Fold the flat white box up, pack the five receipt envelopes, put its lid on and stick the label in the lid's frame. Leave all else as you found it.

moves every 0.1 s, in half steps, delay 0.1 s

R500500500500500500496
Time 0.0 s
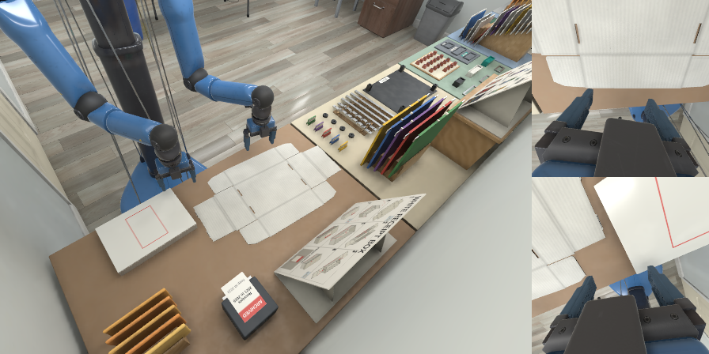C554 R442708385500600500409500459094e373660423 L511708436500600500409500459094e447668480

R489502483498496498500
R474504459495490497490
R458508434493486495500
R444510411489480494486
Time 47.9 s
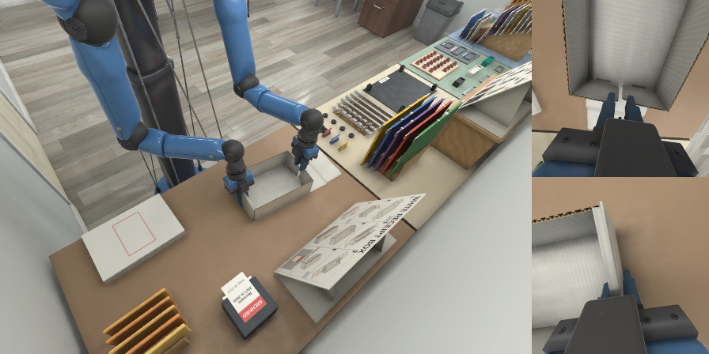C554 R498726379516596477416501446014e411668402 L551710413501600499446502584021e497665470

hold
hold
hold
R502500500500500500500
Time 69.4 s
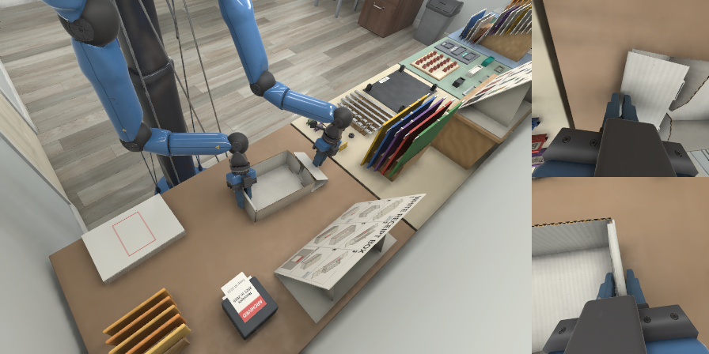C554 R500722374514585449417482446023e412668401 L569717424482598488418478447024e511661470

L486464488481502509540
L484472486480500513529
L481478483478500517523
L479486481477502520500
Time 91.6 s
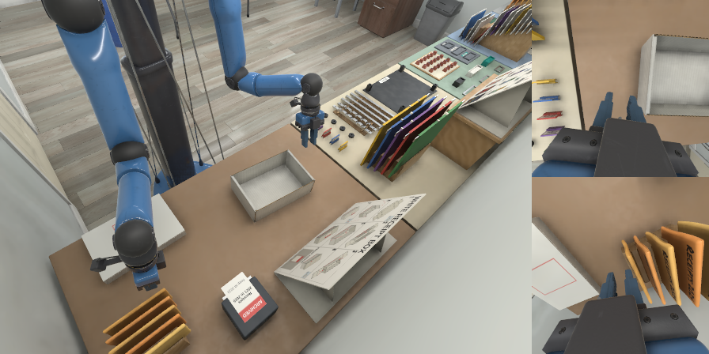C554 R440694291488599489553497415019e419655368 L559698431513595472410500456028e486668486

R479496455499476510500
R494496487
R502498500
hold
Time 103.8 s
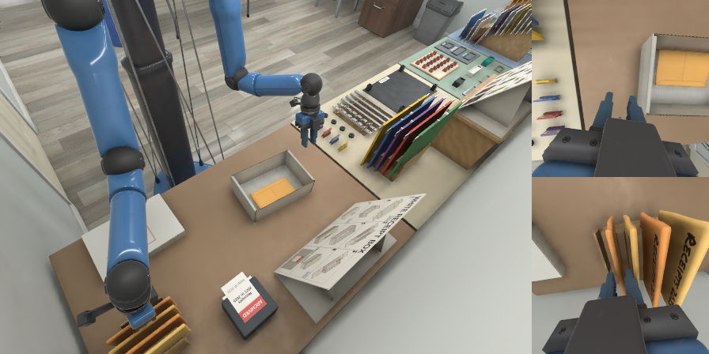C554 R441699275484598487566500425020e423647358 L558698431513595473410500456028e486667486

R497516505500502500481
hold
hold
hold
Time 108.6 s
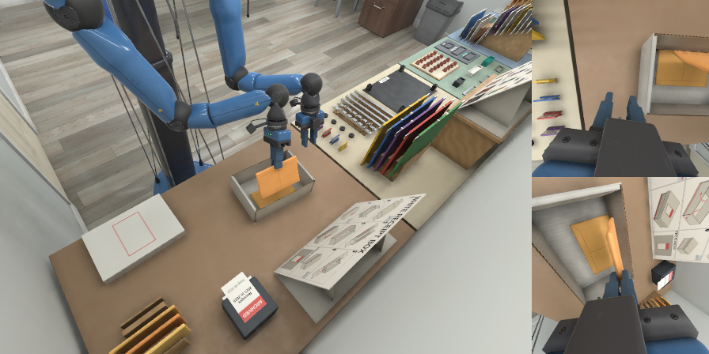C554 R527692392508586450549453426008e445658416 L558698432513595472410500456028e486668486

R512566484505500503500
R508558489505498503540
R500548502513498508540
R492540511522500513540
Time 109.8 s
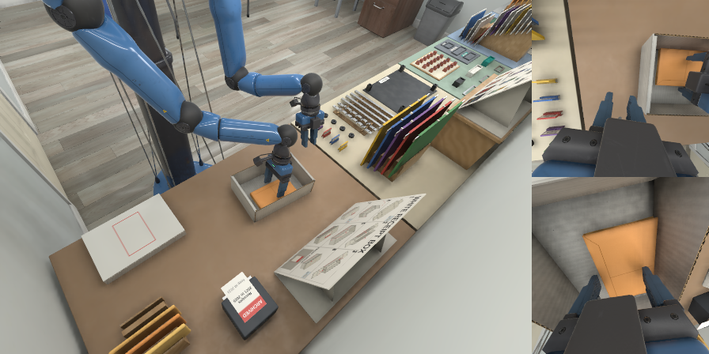C554 R526721393491596475554483418076e452654411 L559698431513595472410500456028e486668486

hold
hold
R500464500500500500489
R498428498500500500475
R495408495
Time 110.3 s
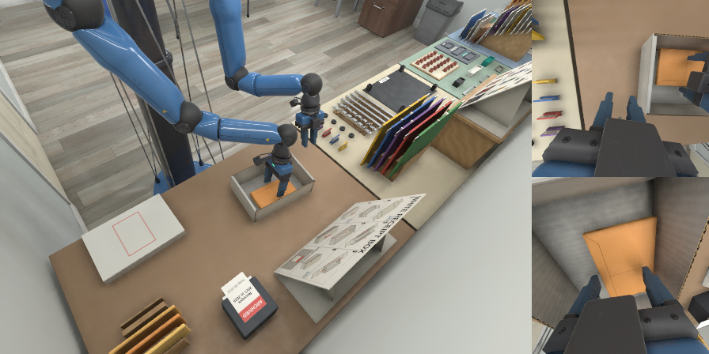C554 R526718393492596475554483418076e452654411 L559698431513595473410500456028e486668486

R490406485500500498470
R475422457499498496500
R457446432499498496494
R447466417499498496500
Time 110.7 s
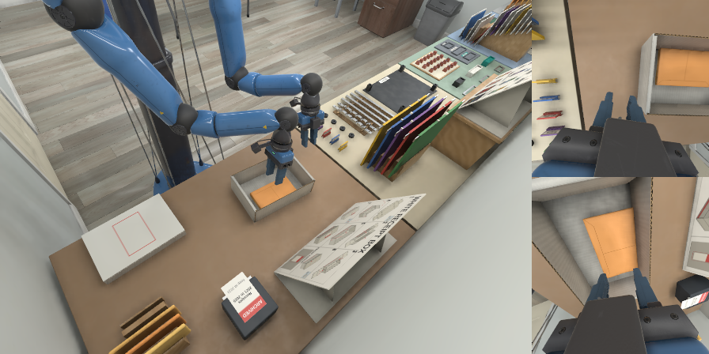C554 R522698387494597474555482418043e446657408 L559698432513595472410500456028e486668486

R447476413499498494497
R446480411497498494500
R445482413497498496496
R445484413498498500500
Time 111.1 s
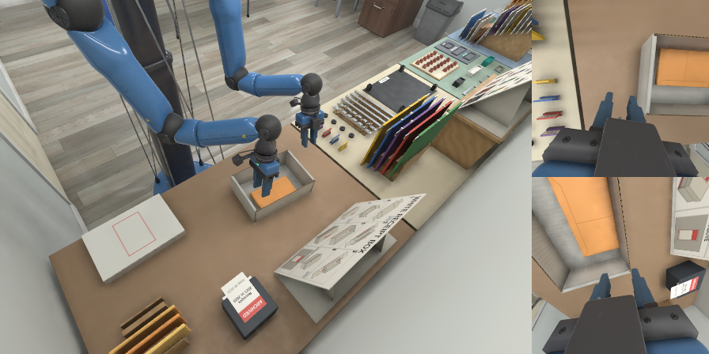C554 R511693368499597474555479419036e437661403 L558698431513595472410500456028e486668486

R445486413499498504497
R444488411499498504500
R442492412501498504496
R442492412501498504500
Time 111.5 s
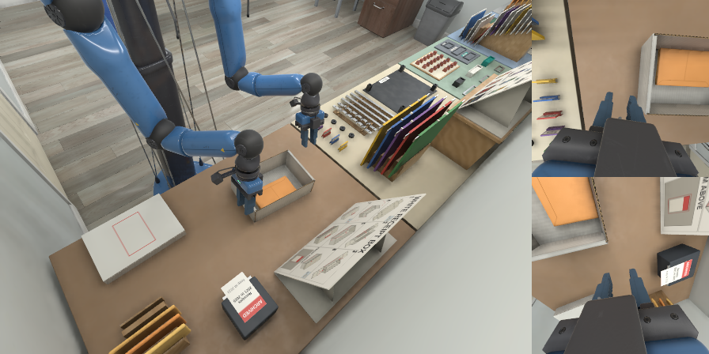C554 R498690348498596474557480420029e432662397 L559698431513595472410500456028e486668486

R443492414501498506497
R443492414501496506500
R443492414503496508497
R443494414505498509500
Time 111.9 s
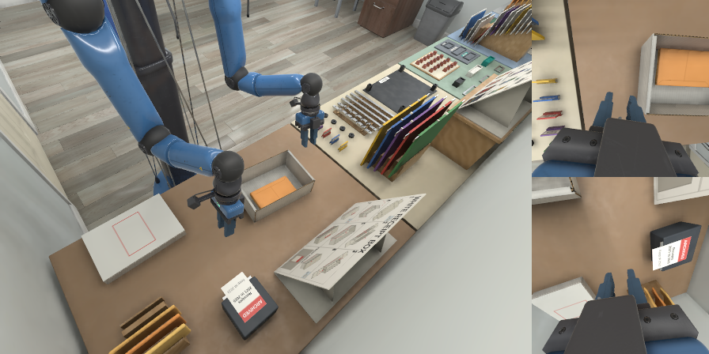C554 R485688329495597475560483422023e431660389 L558698431513595472410500456028e486668486

R441496414505498509500
R443496414505498507500
R443494414507498507496
R443496414507498507500
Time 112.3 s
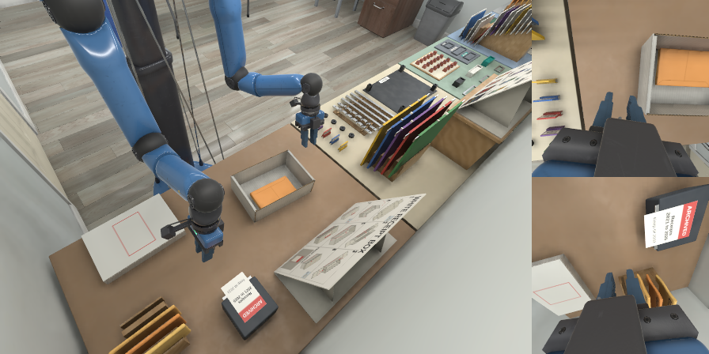C554 R474688312490597480562490422023e431658381 L559698431513595472410500456028e486668486

R443496415505498505500
R443496414503498504500
R443496414503498504500
R443498414503498504500
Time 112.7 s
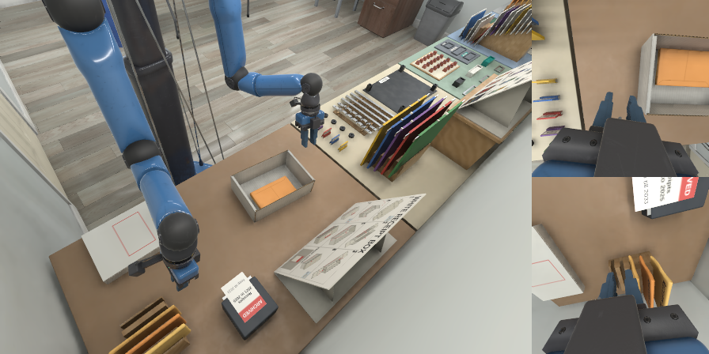C554 R462687293486598484563496423019e430652368 L558698431513595472410500456028e486668486

R445498415502496502500
R450498421502496502500
R455498432500498502500
R474498461
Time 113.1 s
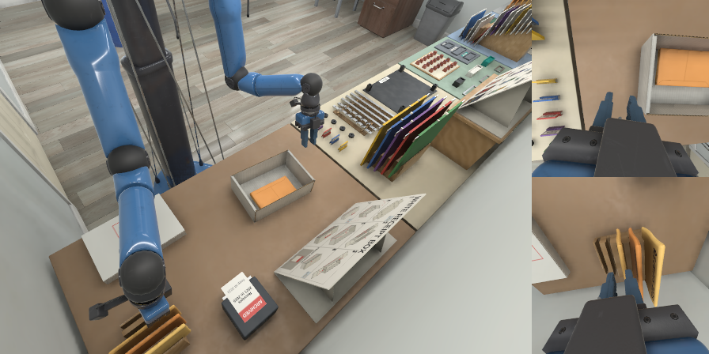C554 R449687275485598487565500424019e427643355 L558698431513595472410500456028e486668486

R492498489
R502498500
hold
R502502500
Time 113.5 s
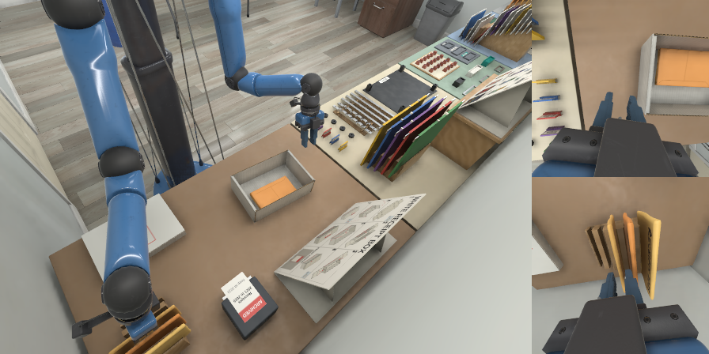C554 R446687270484598487565500424019e426640351 L558698431513595472410500456028e486668486

R500522500
R498542498
R500552500
R500546500
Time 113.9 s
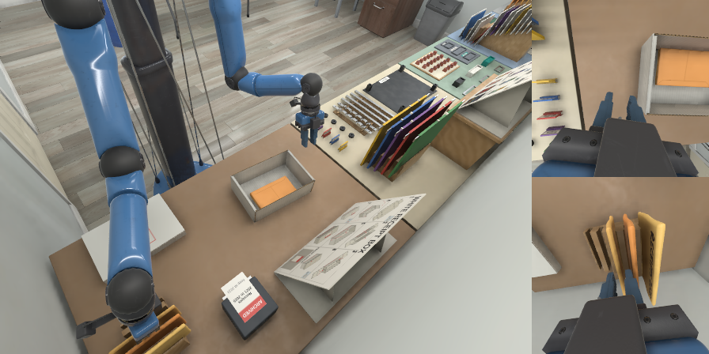C554 R446693269484598487565500424019e426640352 L558698431513595473410500456028e486668486

R500528500
R498516502500500502481
R498518502502500502500
hold
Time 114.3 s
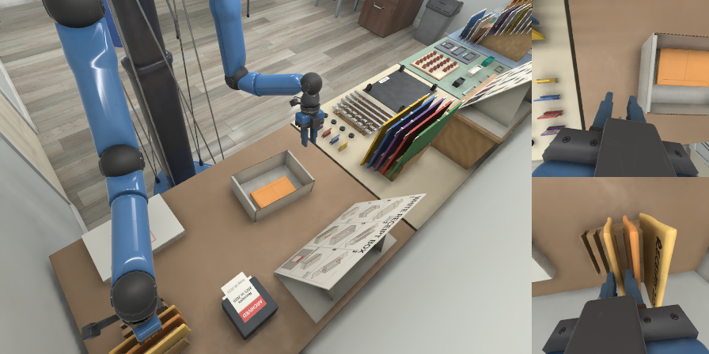C554 R446696269485598485565499424019e426640352 L558698432513595472410500456028e486667486

hold
hold
hold
hold
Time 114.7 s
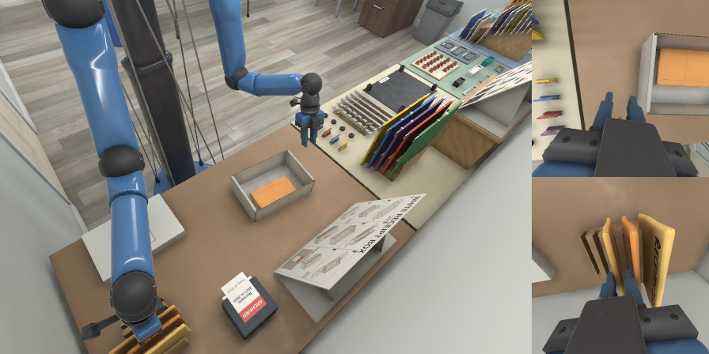C554 R446696269486598485565498424019e426641352 L558698432513595472410500456028e486668486

hold
hold
hold
hold
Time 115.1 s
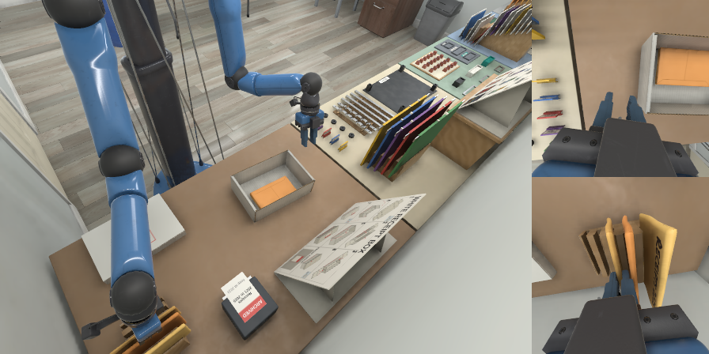C554 R446696269485598486565499424009e426640352 L558698432513595472410500456028e486668486

hold
R498482502
R501450504
R512428514500500500500
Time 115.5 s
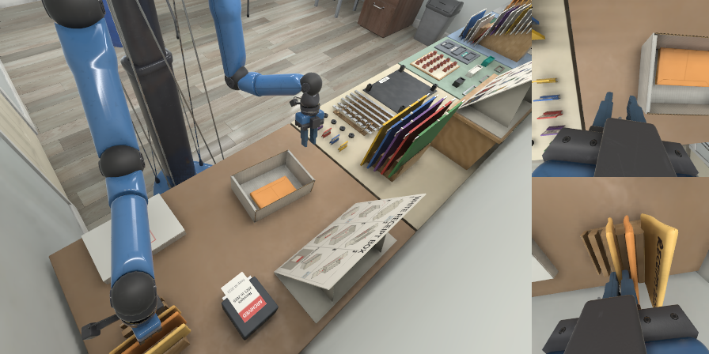C554 R446693270484598486565500424008e426641352 L558698432513595473410500456028e486668486

R524432537495500497500
R538458563493502495500
R549486582493502495500
R553500587493502495500
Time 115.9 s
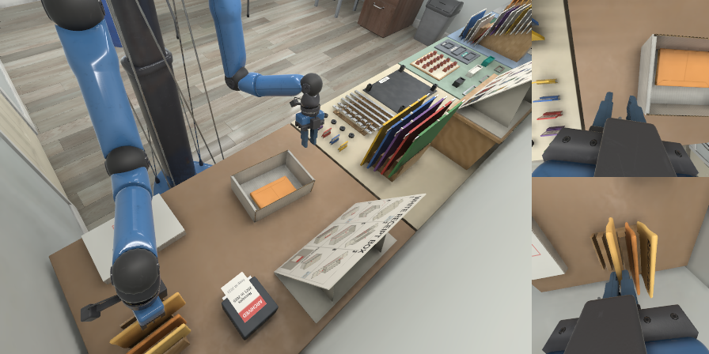C554 R452682279487598483565495424008e428648361 L558698431513595473410500456028e486668486

R555504587493502495500
R555502587493502493500
R555502587493502493500
R554502589493504493500
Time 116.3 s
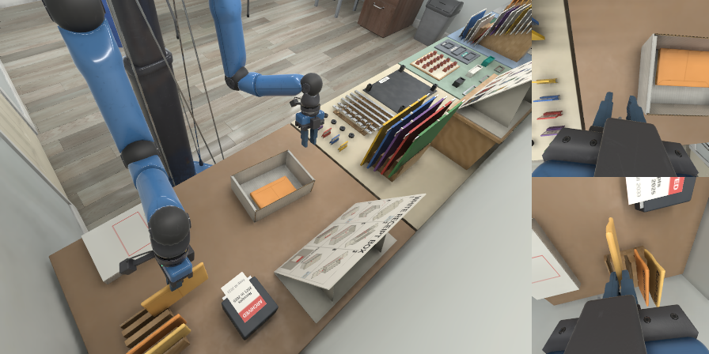C554 R464683298491597477563488423008e429656375 L559698431513595473410500456028e486668486

R554500589493504493500
R553500587493502493500
R553502585493502495500
R553502587493502495500
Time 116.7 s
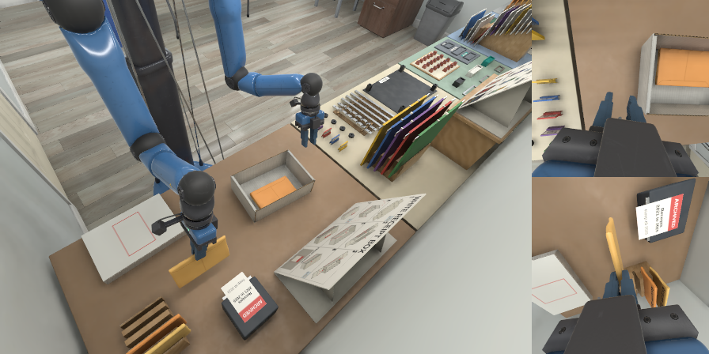C554 R476683317495596471560480423008e429661388 L558698431513595473410500456028e486668486

R553502585493502493500
R553500585493502493500
R553500587493502493500
R553502587493502493500
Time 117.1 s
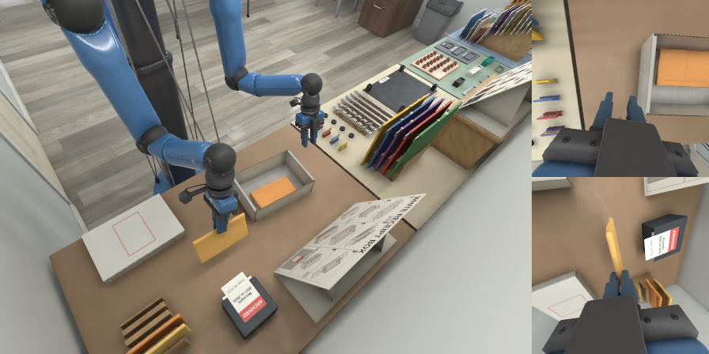C554 R487683334498594466558473423008e429663395 L558698431513595473410500456028e486668486

R553502585493502493500
R555500585493502493500
R553500585493502495500
R553500585493502495500
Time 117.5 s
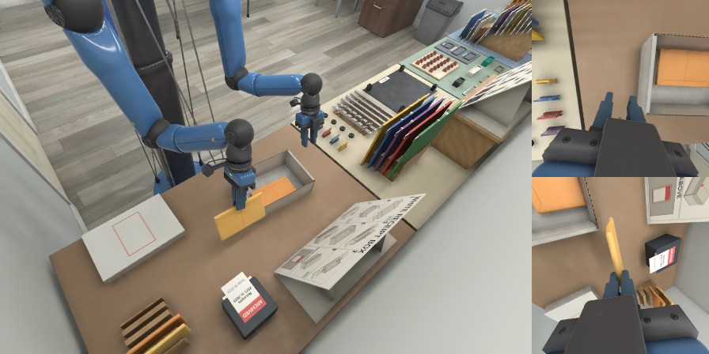C554 R500683355503591460555465424008e431663404 L558698431513595473410500456028e486668486

R553500585493502493500
R553500587493502493500
R553500587491502493500
R553500585491502493500
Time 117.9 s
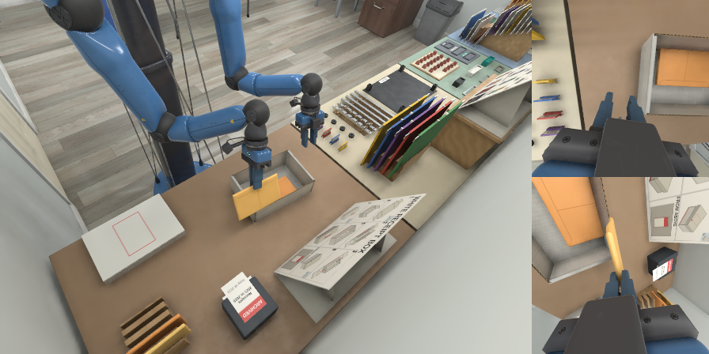C554 R510683372505589455552459425008e434662409 L558698431513595473410500456028e486668486

R553500583493502493500
R548500578495502495500
R540500567495502495500
R524500539
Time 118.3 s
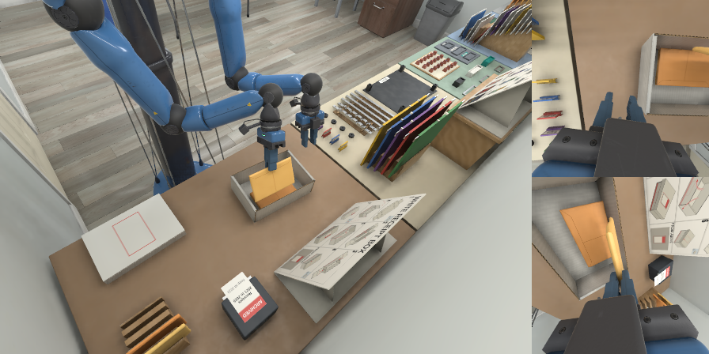C554 R523684392509585449549451427008e443659417 L559698431513595473410500456028e486668486

hold
hold
R498500498
hold
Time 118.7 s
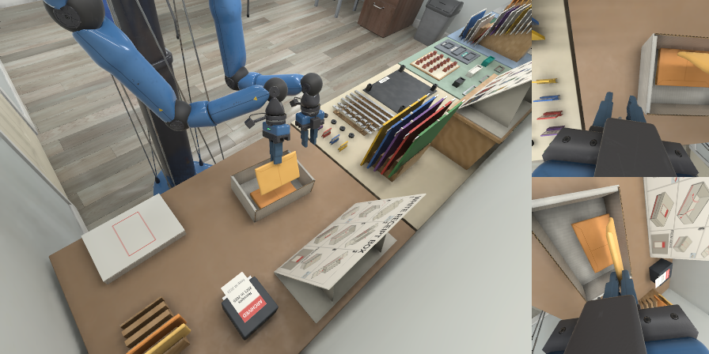C554 R525684395509585448548451427008e444658417 L558698431513595473410500456028e486668486

hold
R500498502
hold
hold
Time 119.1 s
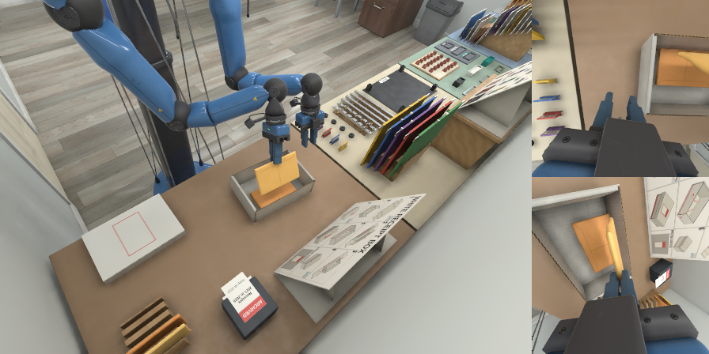C554 R525684395509585448548451428008e444658417 L559698431513595472410500456028e486668486

hold
R507524491502500502500
R513548482505500503500
R515560478507500503500
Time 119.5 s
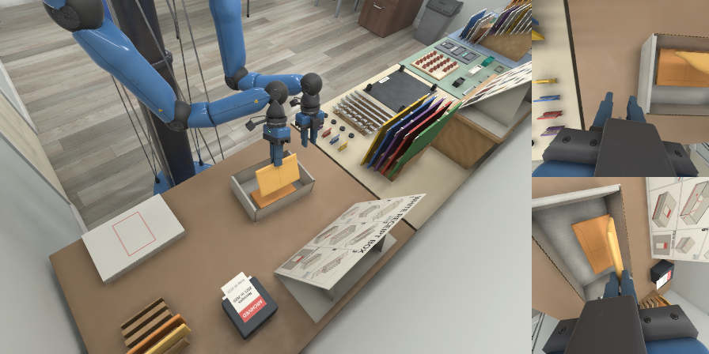C554 R526689393508586450549452427008e445658416 L558698431513595472410500456028e486668486

R515562480507500503535
R512560484
R506554489505500503540
R498544500513498508540
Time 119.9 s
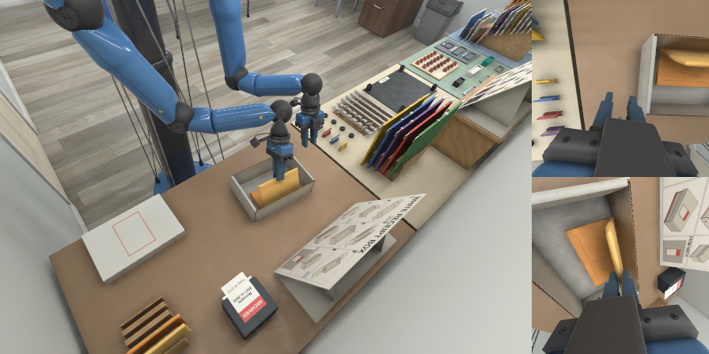C554 R529702389505588453550457425025e446657414 L559698431513595473410500456028e486668486

R494538511524498515540
R490542516527500516536
R488548516522500515500
R490550512518500511500
